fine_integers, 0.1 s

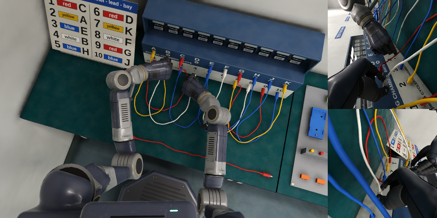R 609 14 51, 83 4 -56, -2 100 4, 1, tips 15 36 124, 16 59 125, 7 45 63, -10 43 56, -22 42 51. L 611 135 131, 83 -1 -56, -1 100 -4, 2, tips 15 -34 124, 17 -57 125, 6 -45 63, -10 -43 57, -22 -42 51. Base. Camera 149 -10 1148, 27 9 -96, 29 -96 -1
60938,1413,5138,28,21685,510,74,1458,3633,12427,1565,5916,12537,696,4499,6309,-975,4313,5604,-2203,4166,5101,61096,13454,13145,-350,21684,-312,202,1451,-3381,12417,1652,-5703,12539,643,-4463,6348,-1036,-4270,5680,-2209,-4173,5149,0,0,0

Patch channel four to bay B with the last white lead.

61272,1723,5060,21,21670,492,40,1658,4933,12027,1765,4716,12137,692,4504,6330,-982,4329,5578,-2140,4094,5175,61120,13460,13153,-354,21684,-304,0,1592,-4135,12202,1754,-4948,12278,641,-4439,6373,-1049,-4265,5698,-2136,-4134,5080,4,0,1
